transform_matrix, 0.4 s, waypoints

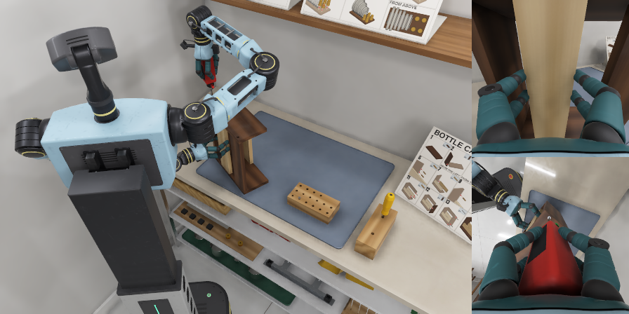R 477 -257 448, 1 -2 -100, 93 -36 1, 20, tips 20 -17 129, 19 19 130, -19 16 129, -19 -16 129. L 387 -276 190, 46 -89 0, -89 -46 0, 62, tips 19 38 130, 19 -40 131, -19 -40 131, -19 39 131. Base. Camera -820 -358 1291, 71 2 -71, -5 -100 -8
right matrix: 0.358 0.934 0.006 0.477 0.934 -0.358 -0.020 -0.257 -0.016 0.013 -1.000 0.448; gripper: 0.020; thumb: 0.020 -0.017 0.129; index: 0.019 0.019 0.130; middle: -0.019 0.016 0.129; ring: -0.019 -0.016 0.129
left matrix: -0.005 -0.888 0.460 0.387 0.001 -0.460 -0.888 -0.276 1.000 -0.004 0.004 0.190; gripper: 0.062; thumb: 0.019 0.038 0.130; index: 0.019 -0.040 0.131; middle: -0.019 -0.040 0.131; ring: -0.019 0.039 0.131
base: 0.000 0.000 0.000

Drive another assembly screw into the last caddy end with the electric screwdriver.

right matrix: 0.340 0.941 0.008 0.478 0.940 -0.339 -0.020 -0.257 -0.016 0.014 -1.000 0.456; gripper: 0.005; thumb: 0.018 0.014 0.111; index: 0.019 -0.027 0.095; middle: -0.019 -0.028 0.095; ring: -0.019 0.028 0.095
left matrix: -0.004 -0.884 0.467 0.387 0.000 -0.467 -0.884 -0.276 1.000 -0.003 0.001 0.189; gripper: 0.048; thumb: 0.019 0.000 0.119; index: 0.020 0.016 0.102; middle: -0.018 0.016 0.103; ring: -0.018 -0.018 0.104
